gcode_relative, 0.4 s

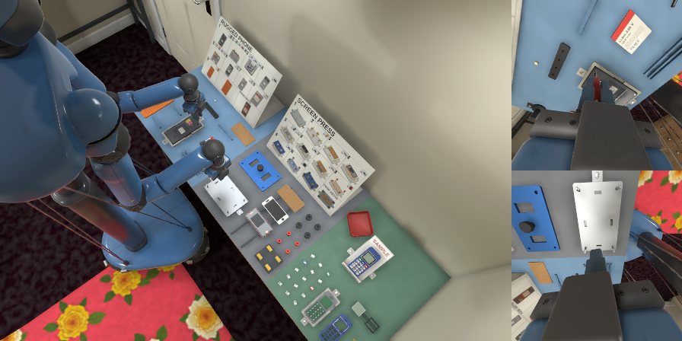R 367 -271 135, 0 0 -100, -99 -15 1, 0. L 464 38 99, 0 0 -100, -92 -39 0, 14. Base. Camera 151 -775 1407, 25 31 -92, 79 -62 0

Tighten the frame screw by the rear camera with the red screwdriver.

T1 G91 G1 X0.0 Y0.0 Z0.0 A0.0 B0.0 C0.0 S0.4
T2 G91 G1 X1.2 Y1.6 Z-0.5 A0.1 B0.0 C49.4 S0.5
